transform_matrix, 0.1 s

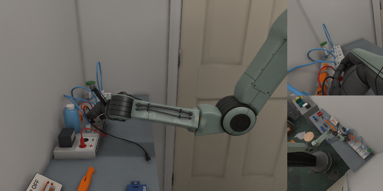R 731 204 62, 81 18 -56, 22 -98 -1, 0, tips 23 47 128, 26 62 130, 8 52 81, -14 48 72. Base. Camera 106 768 467, 51 -77 -37, -84 -55 0
matrix: 0.551 0.219 0.805 0.731 0.117 -0.976 0.185 0.204 0.826 -0.008 -0.563 0.062; gripper: 0.000; thumb: 0.023 0.047 0.128; index: 0.026 0.062 0.130; middle: 0.008 0.052 0.081; ring: -0.014 0.048 0.072
base: 0.000 0.000 0.000

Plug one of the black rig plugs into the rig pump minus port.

matrix: 0.556 0.218 0.802 0.731 0.118 -0.976 0.183 0.203 0.823 -0.007 -0.568 0.050; thumb: 0.026 0.067 0.116; index: 0.030 0.043 0.117; middle: 0.009 0.052 0.077; ring: -0.014 0.049 0.069
